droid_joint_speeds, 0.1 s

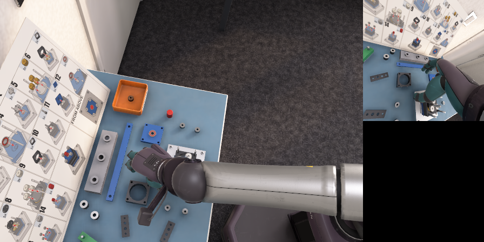R joints -3 24 -24 93 -19 37 50, 568 -205 128, -2 1 -100, 58 -81 -2, 68, tips 15 5 124, 24 88 125, 6 89 125, -10 41 65, -21 39 59. Torso joints 610. Base. Camera 584 14 925, -15 -40 -91, -97 24 6

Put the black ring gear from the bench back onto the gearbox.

[0.90, 0.22, 0.92, 0.01, 0.62, -0.46, -1.60, 0.29, 0.000, 0.000, 0.000, 0.000, 0.000, 0.000, 0.000, 0.000, 0.000, 0.000, 0.000, 0.000, 0.000, 0.000, 0.000, 0.000, 0.000, 0.000, 0.00]
